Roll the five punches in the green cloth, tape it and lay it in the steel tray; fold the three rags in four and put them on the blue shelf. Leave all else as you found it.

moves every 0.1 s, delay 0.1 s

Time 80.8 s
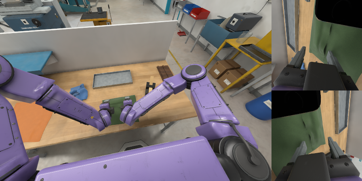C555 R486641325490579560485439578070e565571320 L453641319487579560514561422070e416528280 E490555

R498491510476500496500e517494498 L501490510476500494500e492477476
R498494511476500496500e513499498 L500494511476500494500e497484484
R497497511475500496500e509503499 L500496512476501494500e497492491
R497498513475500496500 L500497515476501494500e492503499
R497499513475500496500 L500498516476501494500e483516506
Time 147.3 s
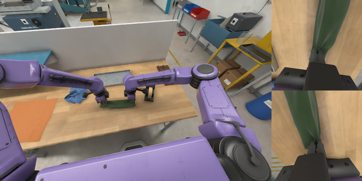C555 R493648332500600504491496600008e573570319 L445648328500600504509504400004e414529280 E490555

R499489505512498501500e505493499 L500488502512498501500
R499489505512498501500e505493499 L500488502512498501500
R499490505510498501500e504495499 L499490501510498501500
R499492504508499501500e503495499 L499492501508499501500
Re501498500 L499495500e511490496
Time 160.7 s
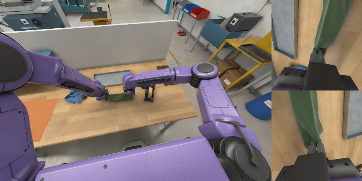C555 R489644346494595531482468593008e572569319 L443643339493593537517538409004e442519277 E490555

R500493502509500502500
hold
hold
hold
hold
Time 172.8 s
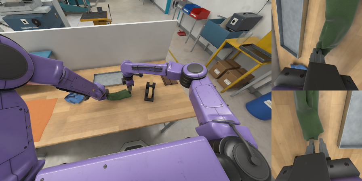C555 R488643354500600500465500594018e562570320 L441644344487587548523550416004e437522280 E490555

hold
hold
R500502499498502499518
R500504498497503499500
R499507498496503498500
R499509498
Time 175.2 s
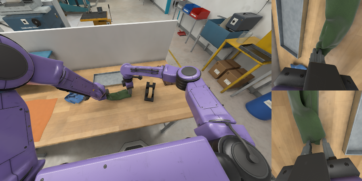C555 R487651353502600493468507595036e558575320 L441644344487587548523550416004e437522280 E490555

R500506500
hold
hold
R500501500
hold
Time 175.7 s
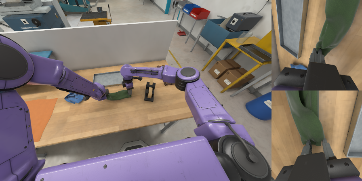C555 R487653354502600493468507595036e558576320 L441644344487587548523550416004e437522280 E490555

hold
R500501500501500500490
R500501500501500500490
R500500500500500500490
R500500500500500500490
R500500500500500500490
R500501500500500500492
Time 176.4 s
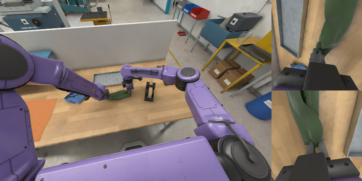C555 R487653353502600493468507595012e558576320 L441644344487587548523550416004e437522280 E490555

R500501500500500500494
hold
hold
hold
hold
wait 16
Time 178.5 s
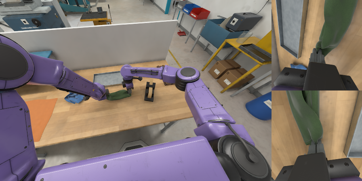C555 R487653353502600493468507594006e558576320 L441644344487587548523550416004e437522280 E490555

hold
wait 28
R500499500503501500500
R500497500505501501500
R500494500508502502500 L499499499
R500491500510502503500 L499499499501500501500
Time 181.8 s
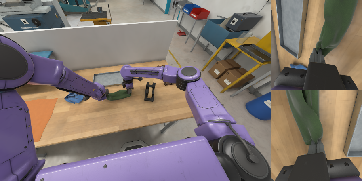C555 R487652353501600499469502595006e559575320 L441644344487587548523550416004e437522280 E490555

R499489500512502504500 L500498498
R499488500513502504500 L500498497
R500488499514502504500 L501497497502501500500
R500489498514502504500e516491499 L501497497503501500500
R500490497514502504500 L501497496503501500500
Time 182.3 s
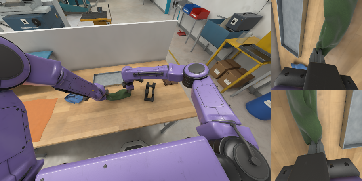C555 R487648353496599516472483595006e566570320 L441644343487585550521552417004e435522279 E490555

R500491495513501504500 L501497496503501501500
R501491495513501504500 L501497496503501501500
R501492495513501504500 L502497495503501501500
R501492495514502504500 L501497494503501501500
R501492494514502504490 L501497494503501500500
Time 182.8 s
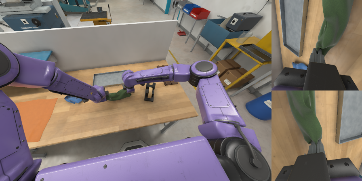C555 R487645352492594532475467591006e570567319 L441643341486583553520555419004e431522279 E490555

R501493493513502503500 L501497493504500501500
R501494492512501503500e506499499 L501497492504500501500
R502495491512501503500e505499499 L502498491505500501500
R502497490511501503500 L502498491505501501500
R502498490511501503500 L502499490506501501500
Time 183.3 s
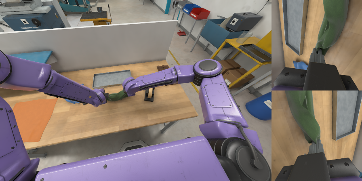C555 R488643349489587548478451584003e573565319 L442642338486580558519560422004e427522278 E490555

R502498489510501502500 L502499490506501501500
R502498489510501502500 L503499490506501501500
R502498489510501502500 L503499490505501501500
R502498489509501502500 L503499489505500501500
R502498489509502503500 L502499490505500501500
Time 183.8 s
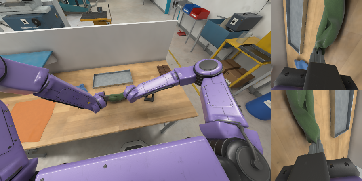C555 R489642345487580559481440577003e573565319 L443642334485576564517566426004e423523279 E490555

R501498491508501502500 L502499491505500501500
R501498493507501502500 L502499493504501501500
hold
R501499497
hold
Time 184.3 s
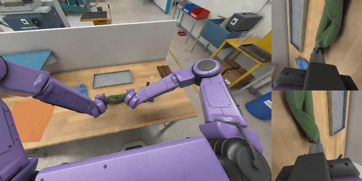C555 R489642342486574565484433573003e572565319 L443642332485572567516569429004e423524279 E490555

hold
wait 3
R500500498501500500500 L500500499501500500500
R500501497502500501500 L500501497502500501500
R501502494503501501500 L501502495503500501500
R501502492504501501500 L501503494504501501500
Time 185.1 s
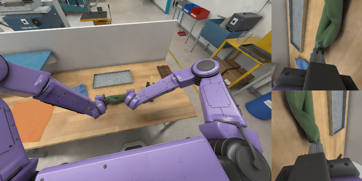C555 R489642341486573567485432571003e571566319 L443642331484571569515571431004e423525280 E490555

R502503491504501501500e499506501 L502503493504501501500
R502503491504501501500e500508501 L502504493504501500500
R502504492504501501500e499508501 L501504493504501500500
R502504492505501501500 L501505493504501501500
R502505492505501501500 L501506493504501501500
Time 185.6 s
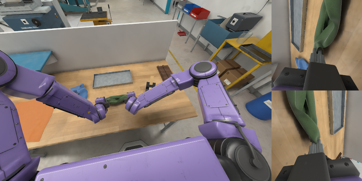C555 R490644338486569571486428568003e570568319 L444644329485567572514574434004e422528282 E490555

R502506492505501501500 L501506493504501501500
R501506493505501501500 L501506494504501501500
R502506493505501501500 L501506494
R502507493504501501500 L501507494503501500500
R502507493504500501500 L501507494503501500500
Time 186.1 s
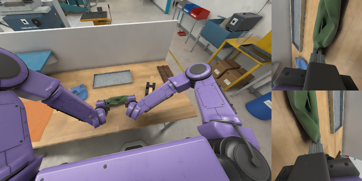C555 R491646336486565575488424563003e568571320 L444646327485564575512577437004e422533285 E490555

R501505495504500501500 L501506495504501501500
R501504496
R501503497 L501502498
L500501499
hold
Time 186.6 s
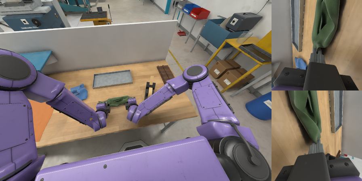C555 R491648334485562577489421561003e567573320 L445648325485561578511579440004e423536287 E490555

hold
hold
hold
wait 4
R500499500500501500514 L500500499500500500514
hold
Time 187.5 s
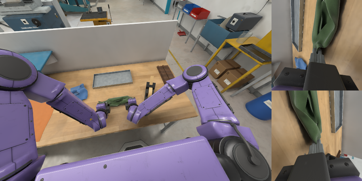C555 R491648334485562577489421561017e567573320 L444648325485561578511579440018e423536288 E490555

hold
R500500500
hold
hold
R501498498 L500498498
R502496495 L500496495
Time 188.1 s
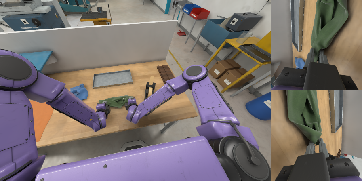C555 R491648334486562577489421561017e567573320 L444648325485561578511579440018e423536288 E490555

R503493492500499500500 L500494492499500499500
R504492489 L500492489
R505490489 L499490488498500499500
R505489490498500499500 L497488488
R504490494493500498500 L496489491496500499500
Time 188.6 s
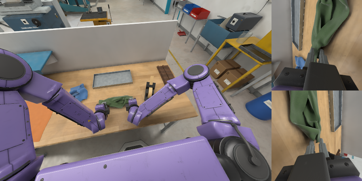C555 R492645331485562577488422561017e568571320 L444645322486562577512578439018e421532285 E490555

R503492497487500497500e515488498 L495491494495500499500
R503493500483500497500 L494492497493500499500
R502493502481500497500 L494492498493500499500
R502492504480500497500 L493492500492500499500
R502492504480500496500e516489496 L493492500492500499500
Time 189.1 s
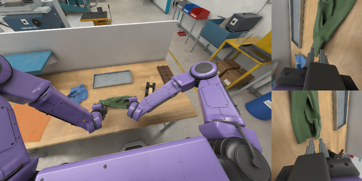C555 R494643330488575565486434574017e574567319 L442642320487568572513573433018e419526279 E490555

R502491504480500496500 L492492500492500498500
R501491504480500496500 L492492500492500498500
R501491504479500497500 L492491500492500498500
R501491505479500497500 L493491501492500499500
R502491504479500497500 L493491501492500499500
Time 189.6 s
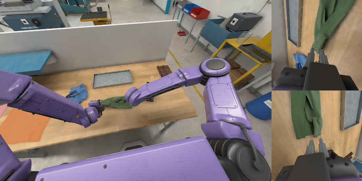C555 R494639332493591542483457589017e578563318 L439638320488576564514565426018e418518271 E490555

R502490504480500497500e502498499 L493492501492500499500
R502491503483500497500 L494493500493500498500
R501493503487500498500 L495494500495500499500
L497496500497500499500
R500498501496500499500
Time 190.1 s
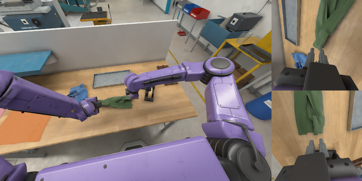C555 R495635333496598520482480596017e579562317 L437635320489581557515558420018e420513265 E490555

hold
hold
hold
hold
R497504496499502500508
R493508491497504500500
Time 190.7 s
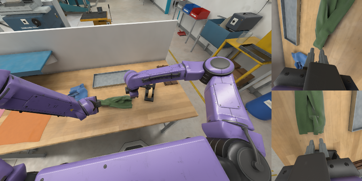C555 R495635333497598517482482597017e578562317 L437635320490582557515557420018e420513265 E490555

R488514485495506500500
R484518481493507499500
R483521479492509499500e479511505
R483524479491510499500e478514505 Le504499501
R486527482492508499500e483517504
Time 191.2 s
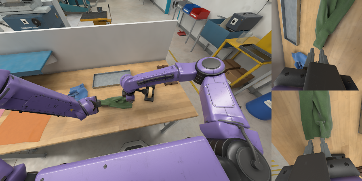C555 R490642326499600509491491599025e571564319 L437635320490582557515557420018e420512265 E490555

R489529486492505500500e486518503
R493527490494502500500e490518502
R496522494495500500500
R498514497
hold
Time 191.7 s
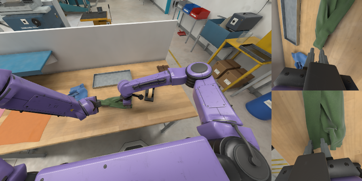C555 R486652323500600500495500600025e566571320 L437635320490582557515557420018e421512265 E490555

hold
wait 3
R500500500
R500501500
R500502500
R500503500
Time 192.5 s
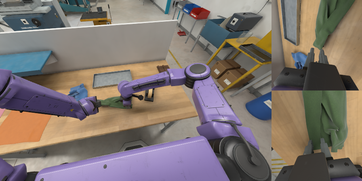C555 R486653323500600500495500600025e566571320 L437635320490582557515557420018e421512265 E490555

R500503500
R500503500
R500503500
R500503500
hold
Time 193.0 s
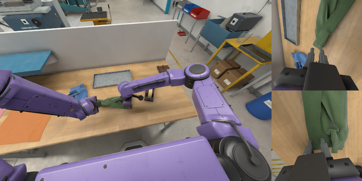C555 R486653323500600500495500600025e566572320 L436635320490582557515558420018e421512265 E490555

hold
R500503500500500500497
R500503501
R500502503
R500502504500500500497
R500502505
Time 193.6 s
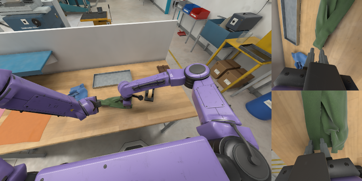C555 R486653323500600500495500600020e566571320 L437635320490582557515558420018e421512266 E490555

R500502506500500500497
R500502506
R500502505500501500497
hold
R500502502500500500497
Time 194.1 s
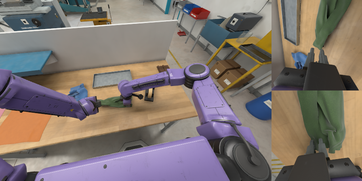C555 R486653325500600500496500600014e566571320 L437635320490582557515557420018e421512265 E490555

hold
R500502500500500500497
hold
R500502500500500500497
hold
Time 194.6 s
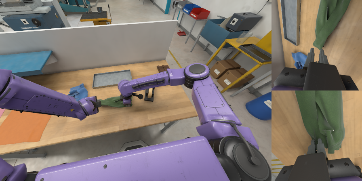C555 R486653325500600500496500600003e565571320 L437635320490582557515557420018e421512265 E490555

R501503501500500500497
hold
hold
R500496501
R500492502500499500500
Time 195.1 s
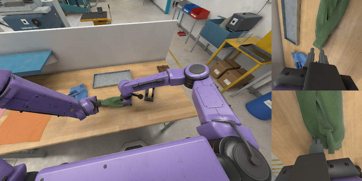C555 R486653325500600500496500600002e566571320 L437635320490582557515558420018e421512265 E490555

R499484504500498500500
R498478506500497500500
R497474509500496500500
R497475513500496500500e500492500
R497479513499496500500 Le501500500
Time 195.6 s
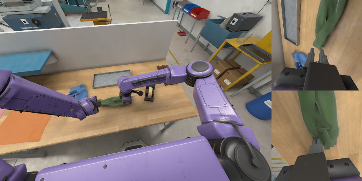C555 R486646328500600500492500600002e566567320 L437635320490582557515557420018e421512266 E490555

R498484511499497500500
R499491507
hold
R500497501500499500500
hold
